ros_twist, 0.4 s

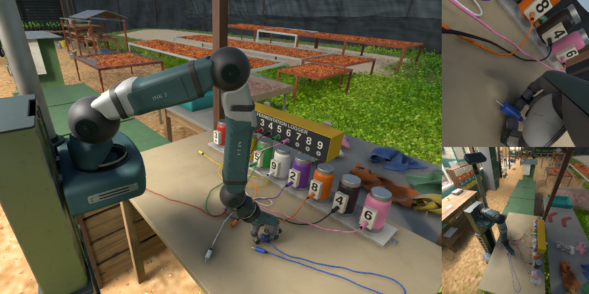R 468 -206 857, -3 -19 -98, 97 -22 1, 4, tips 18 33 106, 18 61 107, 6 44 66. Base. Camera 5 -672 1540, 46 76 -46, 85 -52 0

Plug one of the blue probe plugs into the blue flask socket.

twist: {linear: {x: 0.000, y: 0.008, z: -0.001}, angular: {x: 0.54, y: -0.23, z: -0.77}}
gripper: {position: 0.003}
thumb: {thumb_x: 0.000, thumb_y: 0.003, thumb_z: 0.000}
index: {index_x: 0.000, index_y: -0.004, index_z: 0.000}
middle: {middle_x: 0.000, middle_y: 0.000, middle_z: 0.006}
cmd_vel: {linear: {x: 0.000, y: 0.000}, angular: {z: 0.000}}
